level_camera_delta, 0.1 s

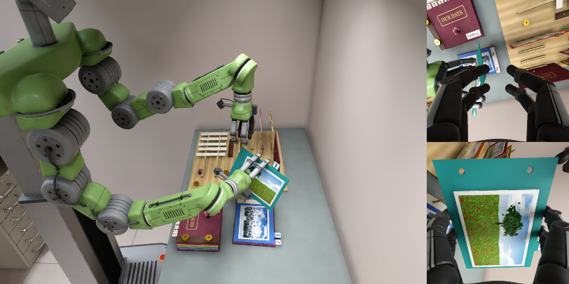R 92 713 790, 56 37 74, 41 -90 13, 126, tips 18 -77 144, 18 76 145, -18 75 145, -18 -77 144. L 61 608 878, -2 100 -4, 39 4 92, 26, tips 18 21 147, 18 -21 146, -18 -21 147, -18 21 146. Base. Camera 904, -4 57 82, 100 7 0

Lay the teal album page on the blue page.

R493508498491511516495t500514505i500478506m500479506r500524507 L483525540500495500501t500499500i500501500m500501500r500501500 B500500500
